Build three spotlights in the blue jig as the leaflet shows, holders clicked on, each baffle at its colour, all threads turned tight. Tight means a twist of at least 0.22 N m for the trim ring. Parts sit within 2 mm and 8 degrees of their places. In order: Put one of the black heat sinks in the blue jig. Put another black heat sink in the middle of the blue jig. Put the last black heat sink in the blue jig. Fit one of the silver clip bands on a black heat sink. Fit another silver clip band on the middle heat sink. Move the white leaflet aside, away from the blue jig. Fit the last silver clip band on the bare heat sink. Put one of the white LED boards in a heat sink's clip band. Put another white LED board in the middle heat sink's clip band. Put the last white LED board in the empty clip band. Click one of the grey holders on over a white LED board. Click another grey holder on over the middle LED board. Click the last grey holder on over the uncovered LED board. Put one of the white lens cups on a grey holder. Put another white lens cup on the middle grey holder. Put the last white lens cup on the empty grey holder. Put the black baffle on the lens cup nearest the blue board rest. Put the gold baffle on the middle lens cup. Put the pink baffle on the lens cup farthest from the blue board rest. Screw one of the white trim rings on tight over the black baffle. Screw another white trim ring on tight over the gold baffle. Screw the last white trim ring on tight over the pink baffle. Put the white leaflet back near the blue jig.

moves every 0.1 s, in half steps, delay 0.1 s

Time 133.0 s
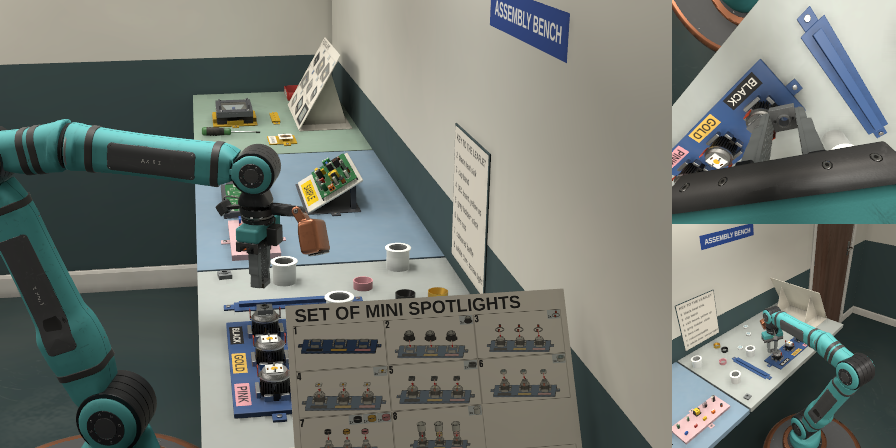C519 R457688708500600501527499596029

R520500360498448499500
R521504362496452501500
R518510367496458500500
R517516377498466500500
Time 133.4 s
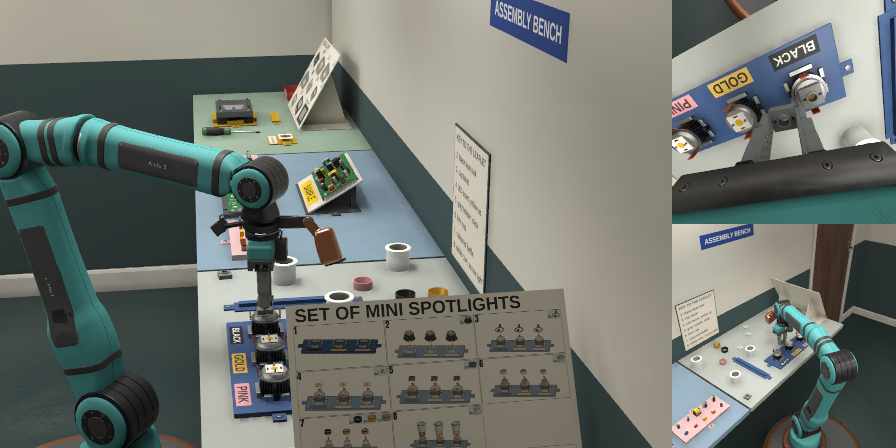C519 R461689687500600501501499600029

R512522402498476500500
R509528434
R504524464
hold
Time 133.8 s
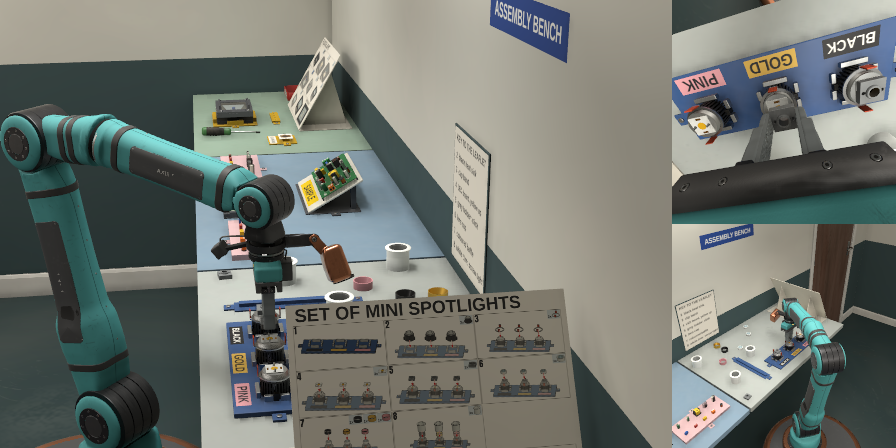C519 R463693671500600500487500599029

hold
R498500500
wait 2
R498502500
R496506499500498500500
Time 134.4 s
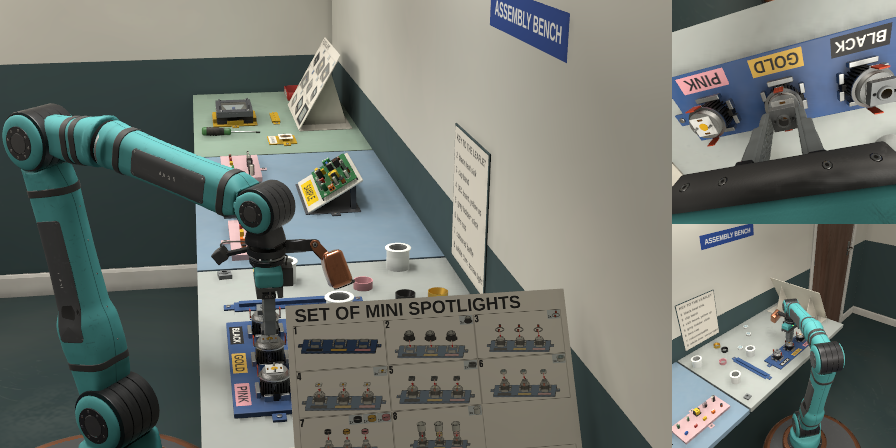C519 R463694670500600500487500599029

R496508499
R496510501
R498510502
R498512500
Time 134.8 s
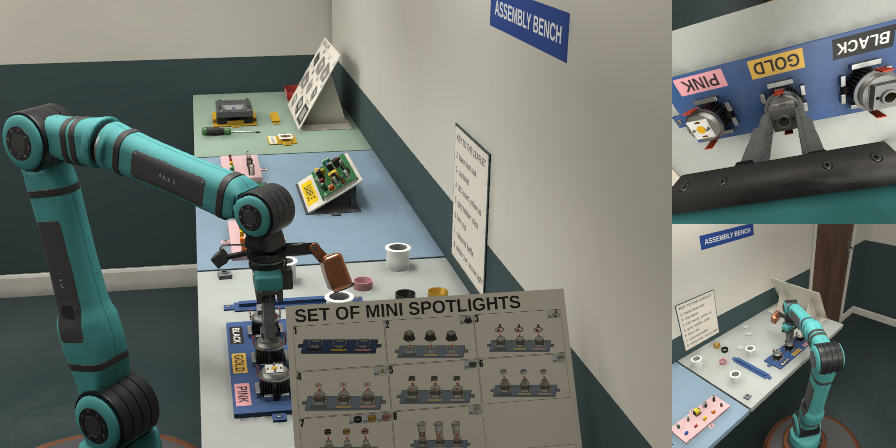C519 R463696671500600500486500599029

R500512500
R498514500
R498514500
R498518500
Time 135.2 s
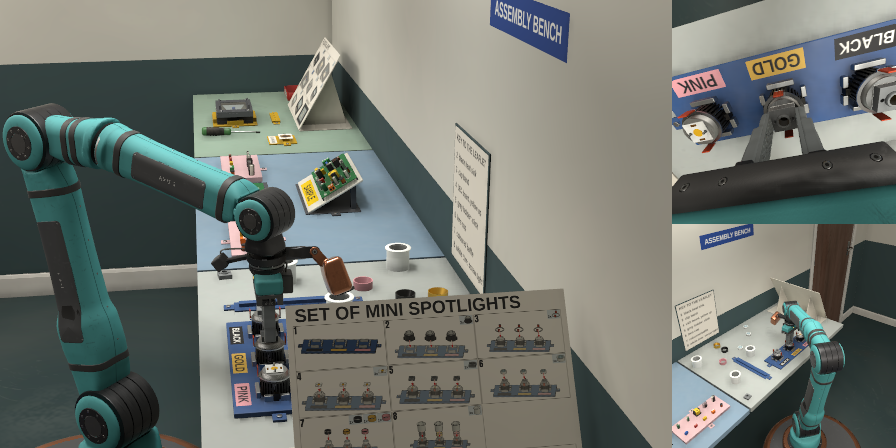C519 R463697670500600500486500599029

R498520500
R498516500
R498510500
R498504500
R498496500
R498492500
R498490500
hold
